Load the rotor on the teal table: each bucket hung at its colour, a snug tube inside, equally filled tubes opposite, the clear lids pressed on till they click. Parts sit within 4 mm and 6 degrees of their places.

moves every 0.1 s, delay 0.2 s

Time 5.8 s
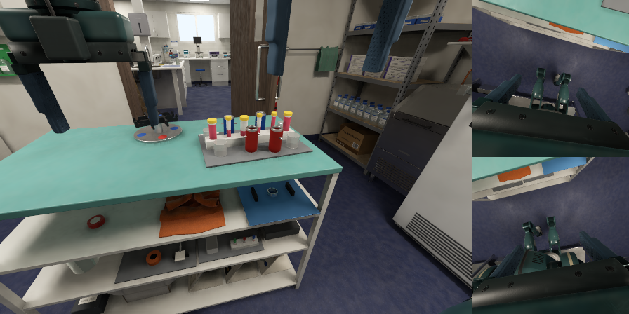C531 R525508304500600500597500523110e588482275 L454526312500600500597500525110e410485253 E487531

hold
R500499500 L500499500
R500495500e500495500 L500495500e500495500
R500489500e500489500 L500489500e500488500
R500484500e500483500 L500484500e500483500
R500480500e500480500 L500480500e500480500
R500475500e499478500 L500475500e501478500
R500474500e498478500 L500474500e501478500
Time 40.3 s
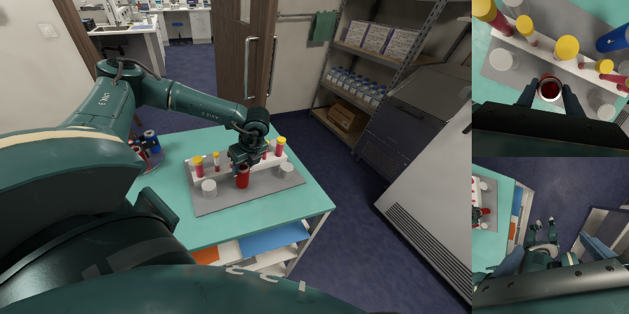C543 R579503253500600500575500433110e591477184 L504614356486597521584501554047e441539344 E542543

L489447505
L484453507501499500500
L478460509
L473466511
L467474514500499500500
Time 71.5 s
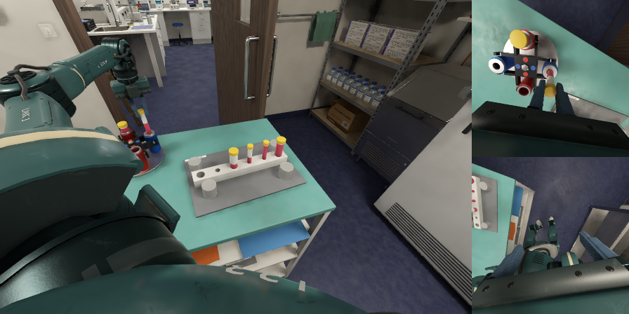C543 R579503253500600500575500433110e591477184 L410593402499600500586501552020e410540327 E542543

L500527500
L500519500
L500509500
hold
L501500500
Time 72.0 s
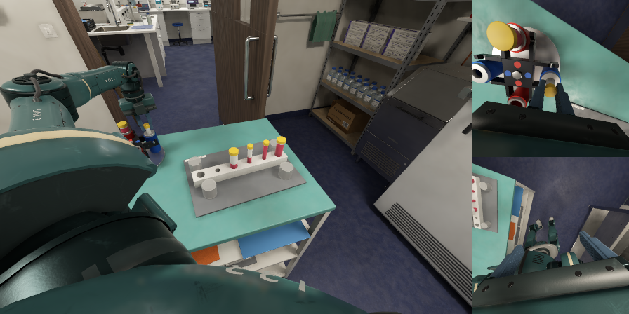C543 R579503253500600500575500433110e591477184 L410608402499600500586501552020e410541328 E542543

hold
hold
hold
L500500500500500500513
hold
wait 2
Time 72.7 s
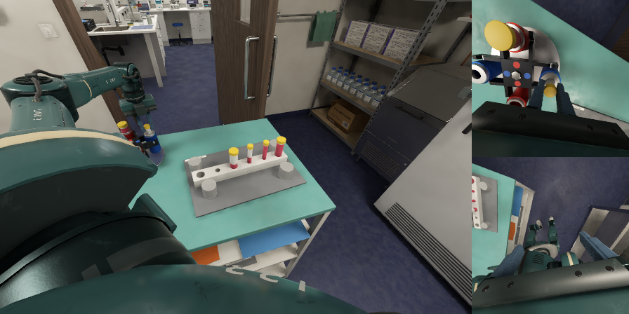C543 R579503253500600500575500433110e591477184 L410608402499600500586501552023e410542328 E542543

L500493500
L500480500
L506473498
L517475495500501500500
L530482492500502500507
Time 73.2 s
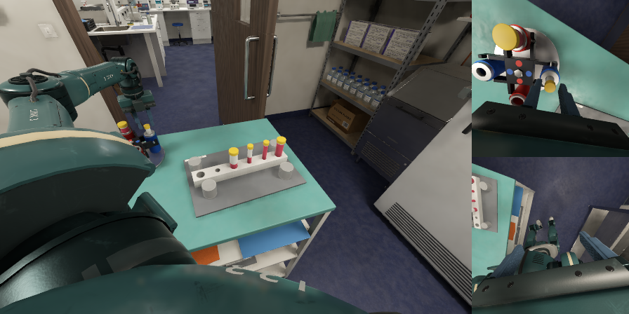C543 R579503253500600500575500433110e591477184 L411603402500600500586500552033e410541328 E542543

L543488489500503500500
L552493486500504500500
L555497485499504500500
L555500485499505499500
L555501486500505499500
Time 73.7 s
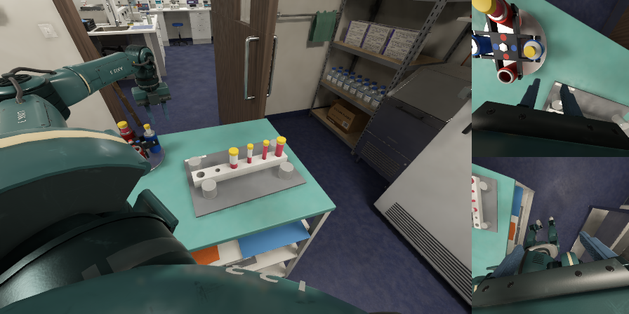C543 R579503253500600500575500433110e591477184 L428595398499600500588501548040e408540325 E542543

L555502486500505499500
L555502486499505500500
Re500500500 L555501486499505500500e519496515
L555501486500505499500
L555500486500505499500
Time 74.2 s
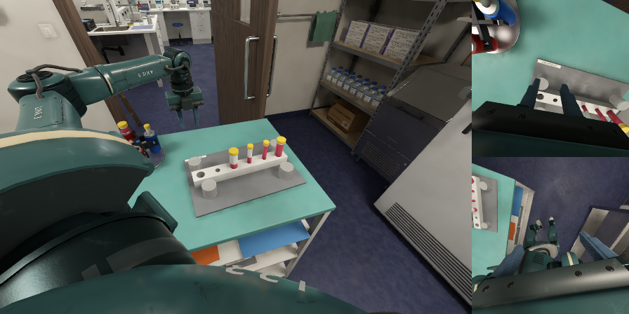C543 R579503253500600500575500433110e591477184 L460596390499600500592501539040e413540330 E542543

L555502485500505499500
L555502485500505500500
L555503486500505500500
L554504486500504499500
L551506487500503499500
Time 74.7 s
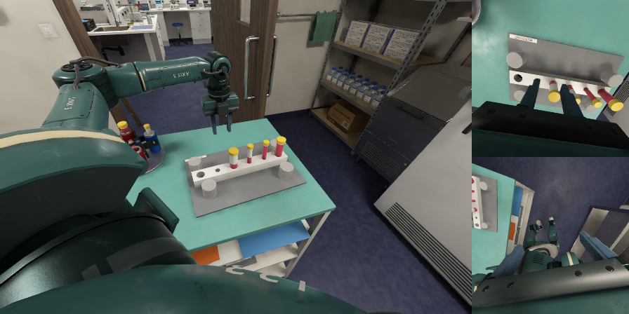C543 R579503253500600500575500433110e591477184 L487597383500600500595500532040e426539339 E542543

L542509489500503499500
L529512492e523501507
L516511496500501500500e513501504
L506506498e506501502
hold
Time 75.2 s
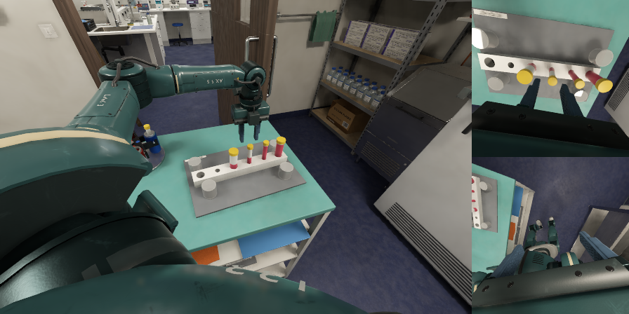C543 R578503253500600500575500433110e591477184 L510601377500600500597500526040e443540345 E542543

hold
hold
L500511501
L500522502499500500500
L499525501
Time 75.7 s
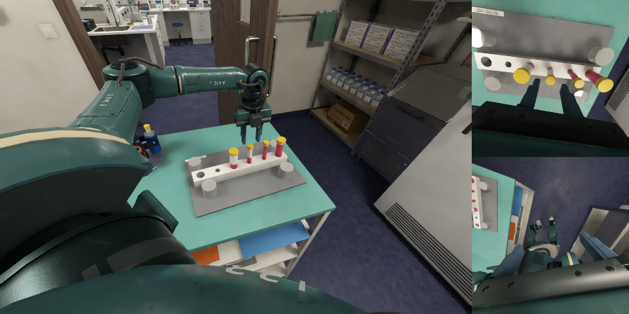C543 R579503253500600500575500433110e591477184 L512602377500600500597500526040e444540345 E542543

L500521500
L500512500
hold
hold
L500500500500500500470
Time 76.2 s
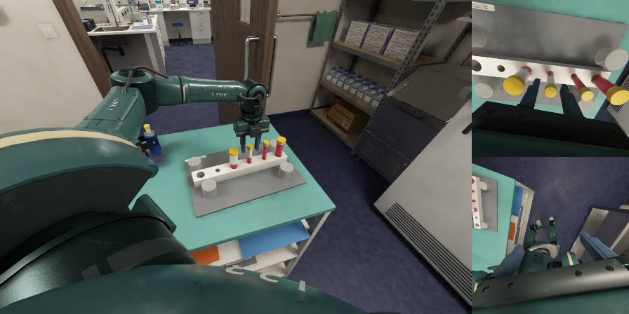C543 R579503253500600500575500433110e591477184 L512612377500600499597500526040e445544345 E542543

hold
hold
hold
hold
hold
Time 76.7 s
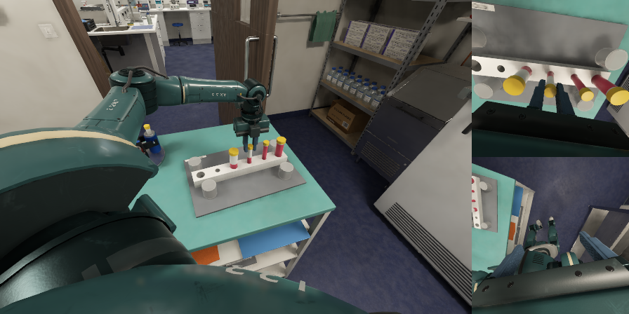C543 R579503253500600500575500433110e591477184 L512612377500600499597500526021e445544345 E542543

L500497500
L500485500
L500471501
L498459500
L494452500
L488452500500498500500e490481497
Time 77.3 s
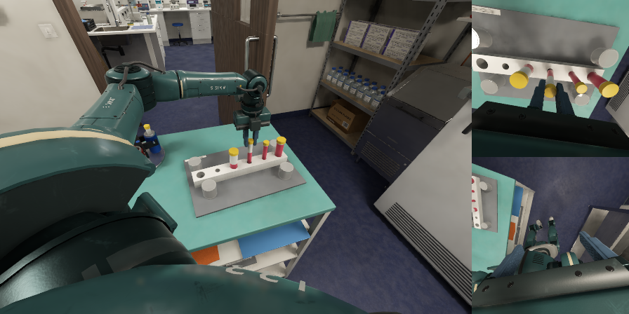C543 R579503253500600500575500433110e591477184 L512606377500600499597500526020e445542345 E542543

L482457501
L475464501500497501500
L469471501500497501500
L462479501500496500500
L456486501500495500500
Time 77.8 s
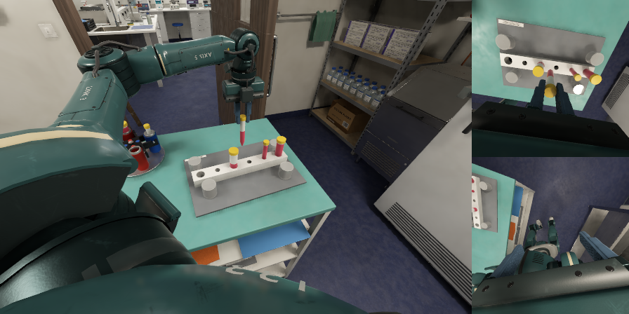C543 R579502253500600500575500433110e591477184 L505583378500600499596500528020e438534343 E542543

L450492502500494500500
L446497502500494501500
L444501502499493501500
L444501502500493500500
L444501502500493500500
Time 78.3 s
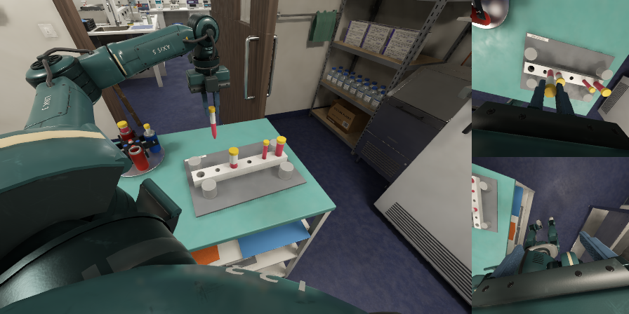C543 R579503253500600500575500433110e591477184 L478576378500600500592500538020e420535335 E542543

L444501502500492501500
L443502502500492501500
L444502502500492500500
L444501501500492500500
L444501502500492501500
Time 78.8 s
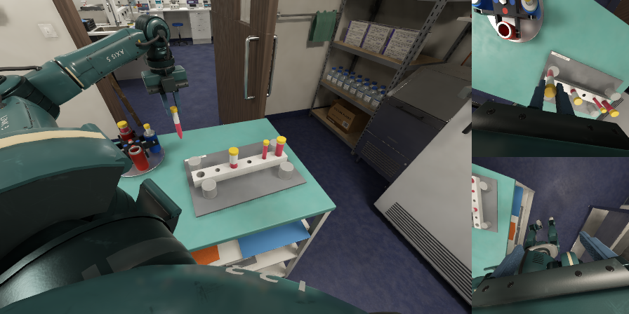C543 R579503253500600500575500433110e591477184 L448576379500600500586500551020e405540322 E542543

L444501502500493501500
L443501502500493501500e490507484
L443501502501493501500e491507486
L444502502501493501500e493505488
L444502502500493501500e495502491
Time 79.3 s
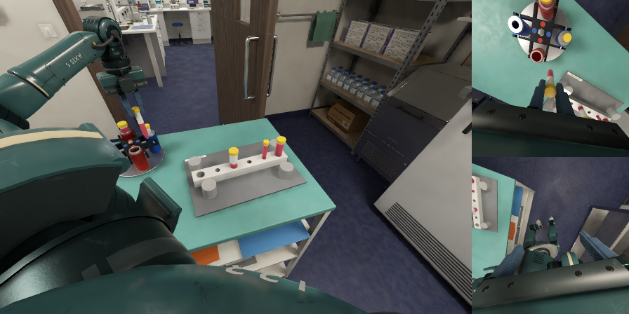C543 R578503253500600500575500433110e591477184 L417577379500600499578500562020e396543312 E542543

L445503502500494500500e497500495
L447506502500495500500e499501497
L451509502500495501500
L464512502
L478513501501498501500
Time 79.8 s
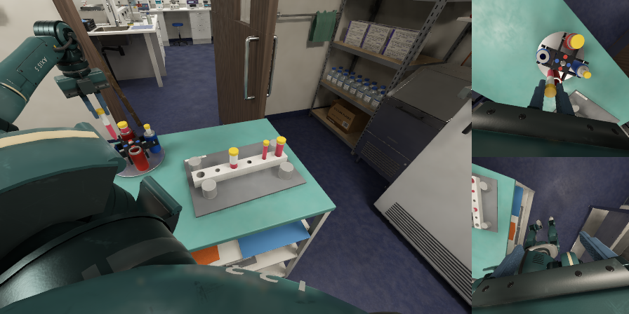C543 R578503253500600500575500433110e591477184 L389580380501600499571500571020e394545308 E542543

L491509501
hold
hold
hold
L500500500
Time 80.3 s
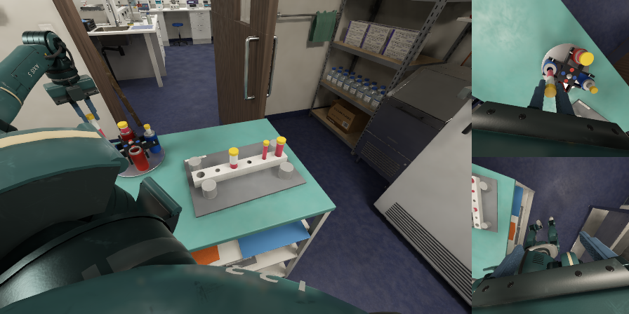C543 R579503253500600500575500433110e591477184 L380584380500600500569500573020e394544307 E542543

hold
L500505500499500500500
L501515500
L501526500
L501533499499500500500
L500536499e499505497
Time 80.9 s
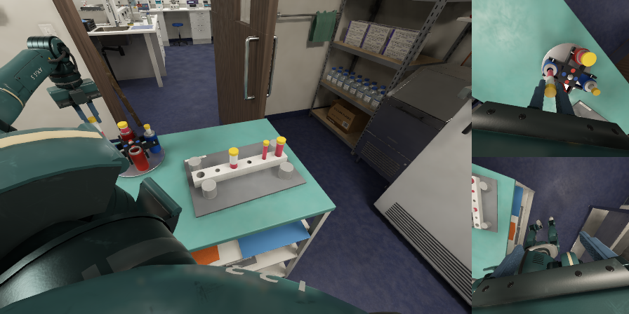C543 R579503253500600500575500433110e591477184 L380588380499600499569501573020e394545307 E542543

L500536500e500507498
L500531500
L500523500
L500514500
hold
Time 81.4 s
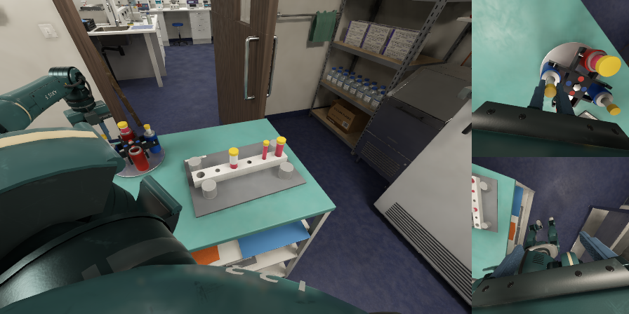C543 R578503253500600500575500433110e591477184 L380606379499600498569502573020e394547306 E542543

hold
hold
L500500500500500500513
hold
hold
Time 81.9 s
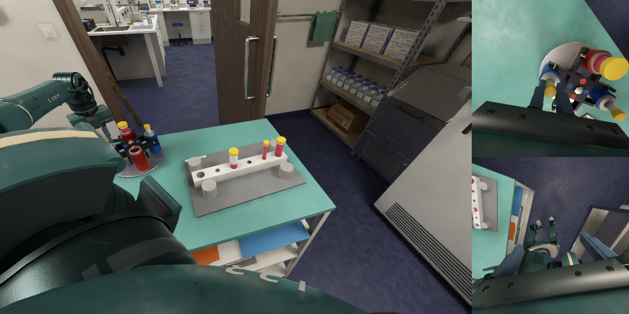C543 R579503253500600500575500433110e591477184 L380608379499600498569502573020e394547306 E542543

hold
L500498500
L500487500
L502476499
L511474500500502500500
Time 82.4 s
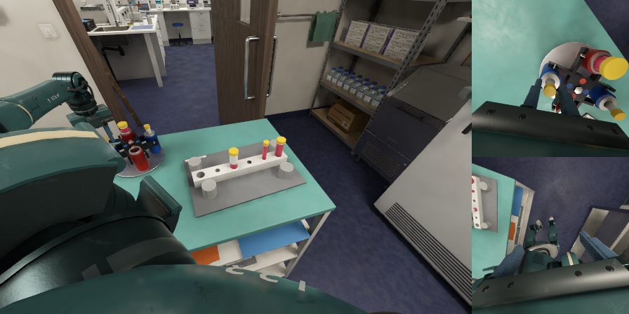C543 R579503253500600500575500433110e591477184 L380608379499600499569502572033e394547306 E542543

L523478501500503500520
L538485502500504500500e500502499
L549490502500506500500e501502501
L554495502500507500500e503500506
L556498502500508500500e505499509
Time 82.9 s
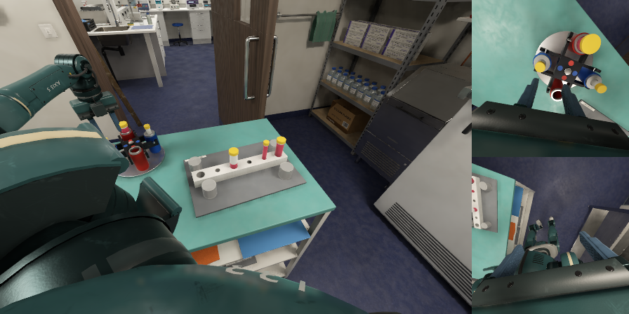C543 R579503253500600500575500433110e591477184 L392596380499600499572501569050e393546306 E542543

L556501502500508500500
L556501502500508499500
L556502502500509499500
L556501502500510499500
L555501502500510500500
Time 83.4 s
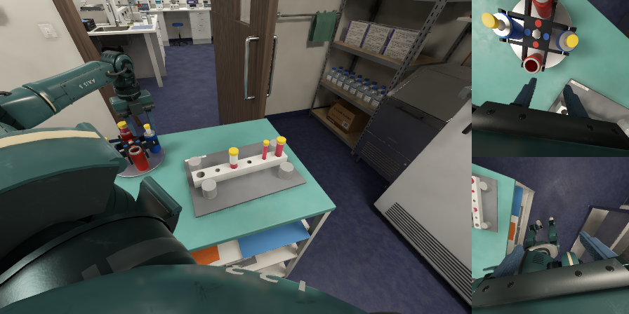C543 R578503253500600500575500433110e591477184 L419596381498600499581502559053e396545311 E542543

L556501502500510499500
L556502502500510499500
L556502502500510499500
L556501502500510500500
L555501502500511500500
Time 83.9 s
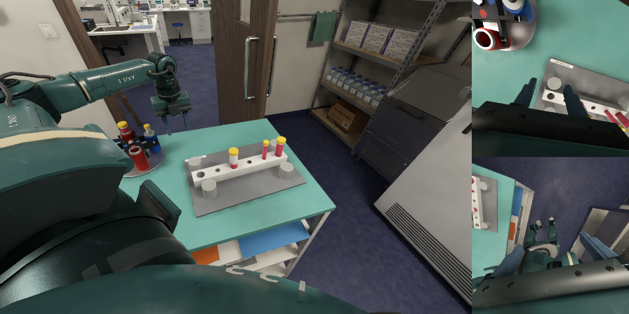C543 R579503253500600500575500433110e591477184 L449596383499600500590501543053e405541322 E542543

L556501502500511499500
L556501502500510499500e536491523
L556501502500510500500e539490522
L556501503500510500500e542491520
L555502502500510499500
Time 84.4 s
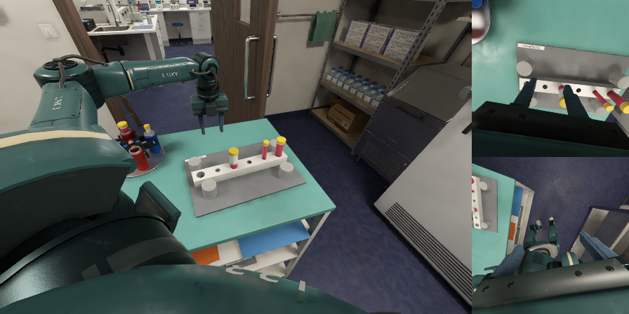C543 R578503253500600500575500433110e591477184 L481597384499600500597501524053e421537336 E542543

L555501502500509499500
L555501502501509500500
L556501502501509500500
L556502502500508499500
L556504502500507499500
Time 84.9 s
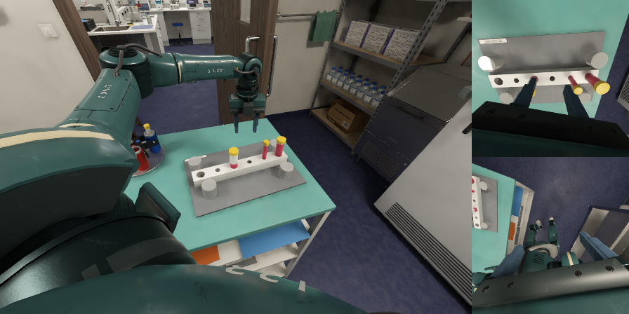C543 R579503253500600500575500433110e591477184 L508598386499600500600501508053e446534345 E542543

L553506502500507499500
L549508502501506500500
L536511502501504500500
L522513501
L509508502
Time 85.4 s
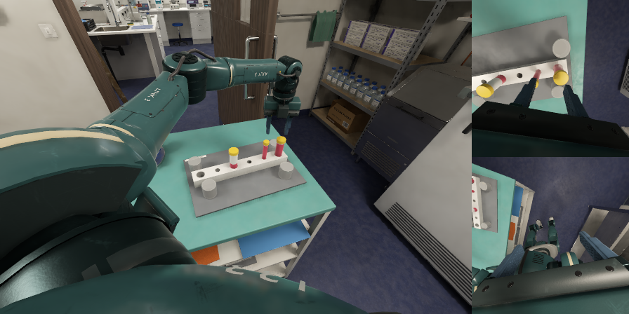C543 R579503253500600500575500433110e591477184 L538601387499600500600501494053e474537346 E542543

L502503501
L500500500500501500500
hold
hold
L500510503
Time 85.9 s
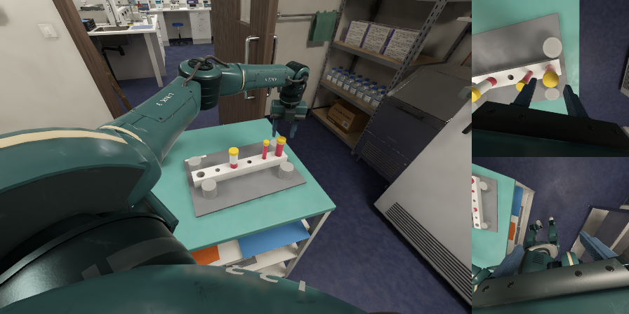C543 R579503253500600500575500433110e591477184 L542604387499600500600501492053e481539345 E542543

L499519505
L500524504
L500521502
L500513500
hold
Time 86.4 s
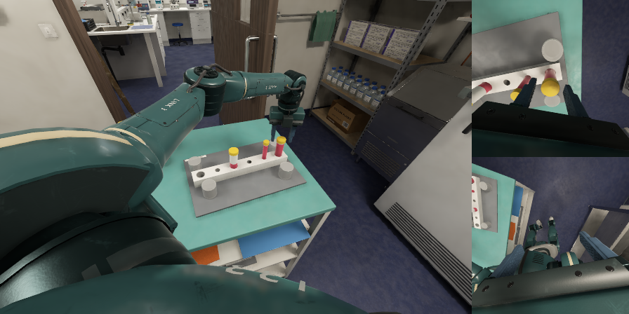C543 R579503253500600500575500433110e591477184 L542611389499600500600501492053e483543344 E542543

hold
L500499501500499500470
hold
hold
hold
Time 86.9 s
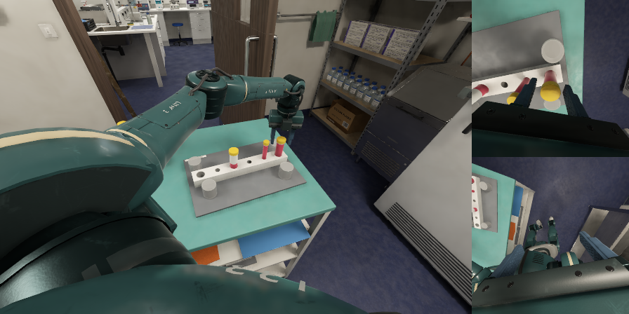C543 R579503253500600500575500433110e591477184 L542613389499600500600501493048e484544344 E542543

hold
hold
L500498500
L500487500
L499472500
L498458499
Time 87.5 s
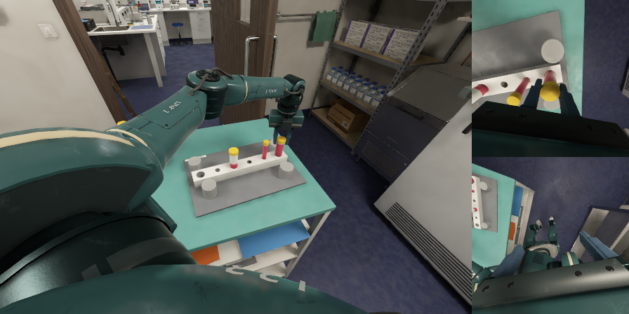C543 R579503253500600500575500433110e591477184 L542613389499600500600501493033e484544344 E542543

L497451499
L492450499500499500500
L486454499500498500500
L479460498500498500500e478477503
L474467498499497500500
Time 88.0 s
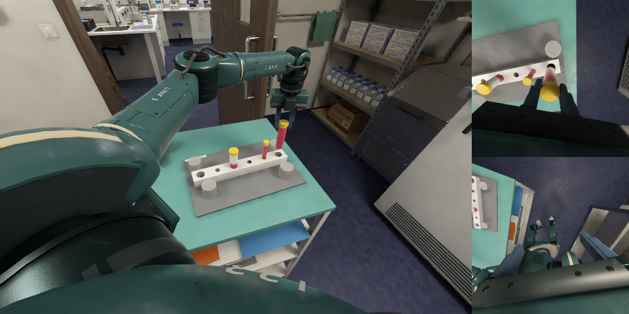C543 R579503253500600500575500433110e591477184 L540592389500600500600500494033e479534345 E542543

L468475497499497500500
L463482497500496500500
L458490497500496500500
L454495496500495500500
L449500496500494500500
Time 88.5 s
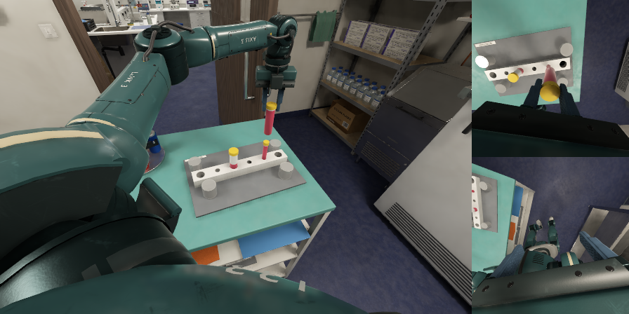C543 R579503253500600500575500433110e591477184 L526576387500600500600500499033e463526346 E542543

L446502496500494500500
L446504496499493501500
L446503495499493501500
L446503495500493500500
L445503496500493500500
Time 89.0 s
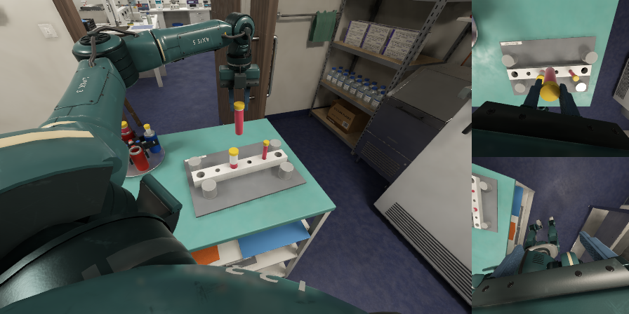C543 R579503253500600500575500433110e591477184 L499576385500600501600500510033e437529342 E542543

L445503496500492500500
L445504496500493501500
L445504495500493501500
L445503495500493500500
L446503496500493500500
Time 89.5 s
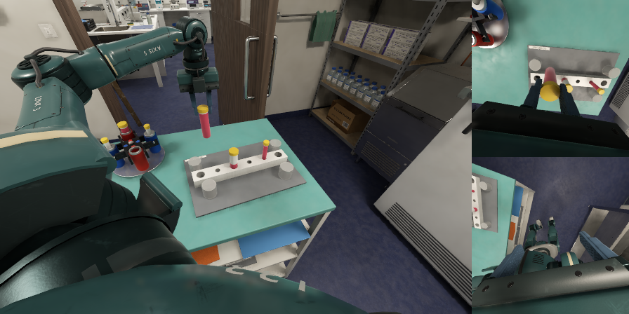C543 R579503253500600500575500433110e591477184 L470578382500600501597500523033e415535332 E542543

L445504496500493501500
L446504496500493501500e480516475
L445503496500493500500
L445504496500494500500
L446505495499495501500
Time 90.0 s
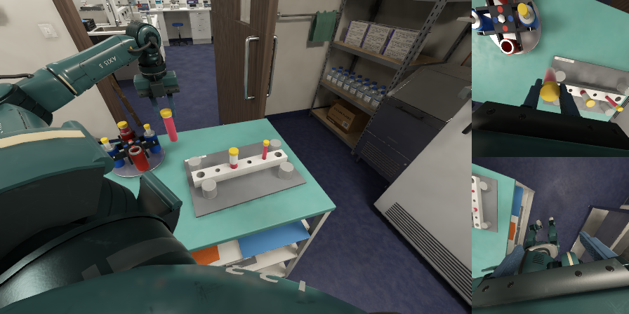C543 R579503253500600500575500433110e591477184 L444580380500600501594500534033e401543318 E542543

L448506495500495501500
L452508496500496500500e489501481
L464510497500497500500e491496484
L477510499500498501500
L489506500
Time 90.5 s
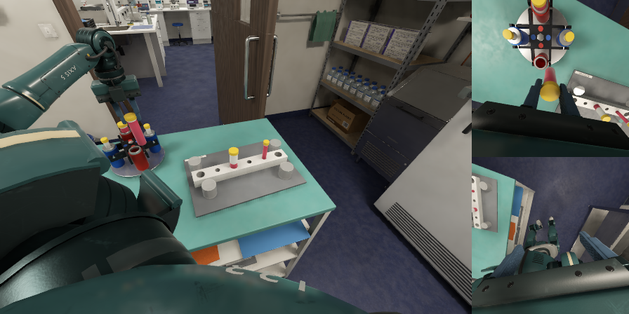C543 R578503253500600500575500433110e591477184 L413583377500600500590500544033e394548307 E542543

L497502500
hold
hold
L500510500
L499520500
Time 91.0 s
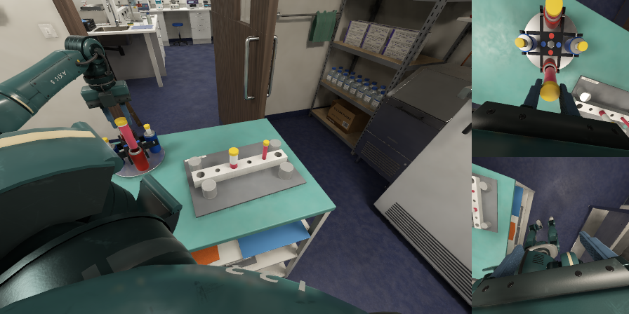C543 R579503253500600500575500433110e591477184 L407586376499600500589500545033e392547304 E542543

L499529500
L500533500
L501534500
L500532500e500505499
L500525500
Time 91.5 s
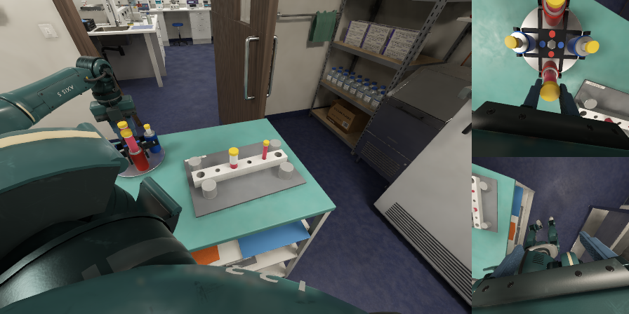C543 R579503253500600500575500433110e591477184 L406599376499600500589501545033e392547303 E542543

L500516500
L500508500
hold
hold
hold
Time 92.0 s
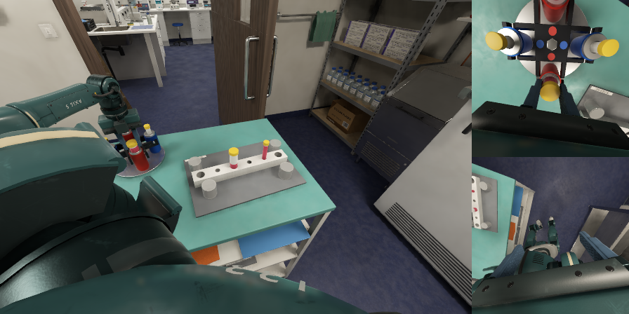C543 R579503253500600500575500433110e591477184 L406609376499600500589501545033e392548302 E542543

L500500500500500500513
hold
hold
hold
L500494500
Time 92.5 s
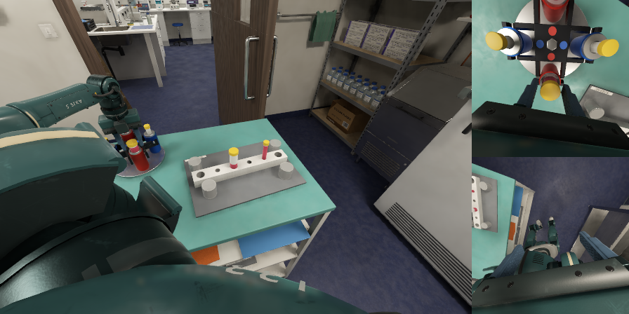C543 R579503253500600500575500433110e591477184 L406609376499600500589501545046e392548303 E542543

L500483500
L504477499
L511479499
L522487499500499500522
L535496499
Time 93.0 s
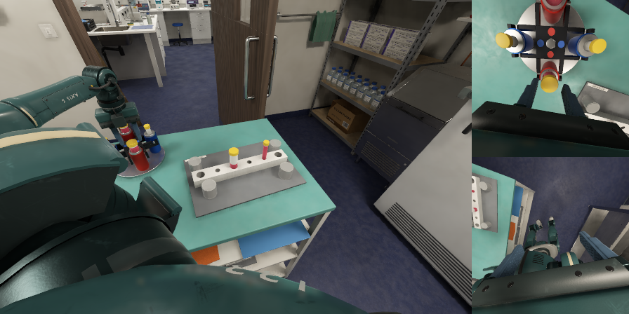C543 R579503253500600500575500433110e591477184 L408602376499600501589500546046e392548302 E542543

L545503499499498499500e506498512
L549509498499498499500e508498515
L550512498500498499500e511498519
L549514498500498499500
L548516499500498499500
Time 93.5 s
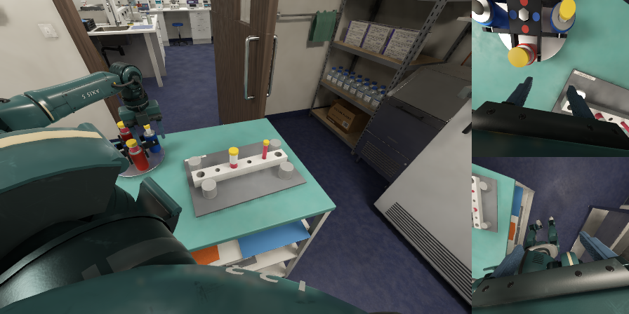C543 R579503253500600500575500433110e591477184 L428602375500600500588500548068e394546308 E542543

L548518499500498499500
L545521498
L539524498500499500500
L529524499500499500500
L517521500500499499500
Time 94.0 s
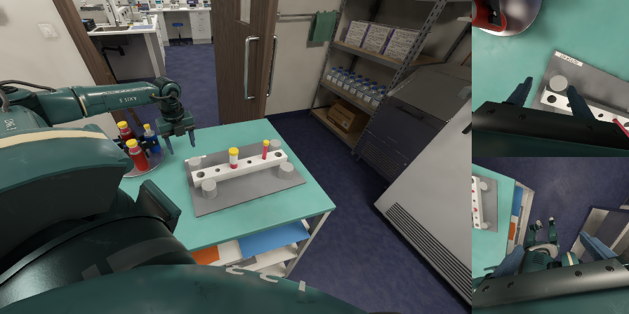C543 R579503253500600500575500433110e591477184 L453612375500600500586500551068e402543319 E542543

L507515500
hold
hold
hold
L500513499
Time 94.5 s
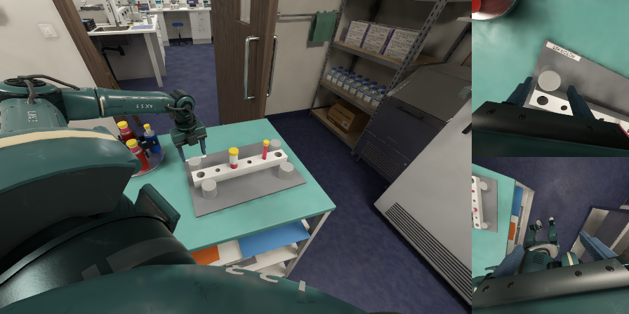C543 R579503253500600500575500433110e591477184 L460620375500600500585500552068e408542325 E542543

L499525499500501501500
L499529499
L500525500
L500515499
L500505500
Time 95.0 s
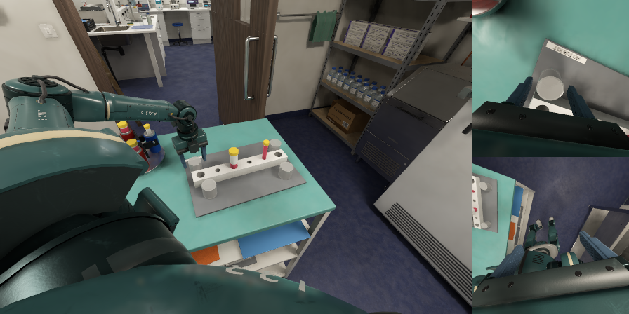C543 R579503253500600500575500433110e591477184 L459629374499600500586501551068e410542327 E542543

hold
L500499500500500500470
hold
hold
hold
hold
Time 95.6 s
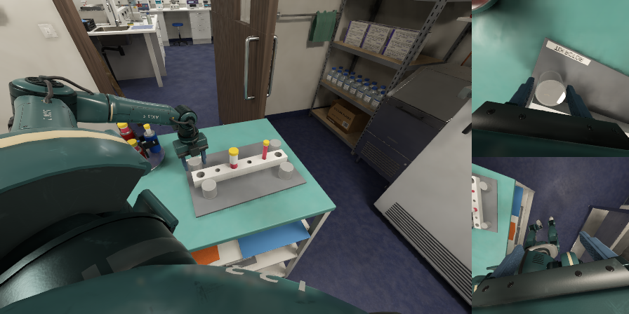C543 R579503253500600500575500433110e591477184 L459631374499600500586500551058e411542328 E542543

hold
L500498500
L499487501
L497475502
L492465504500499500500
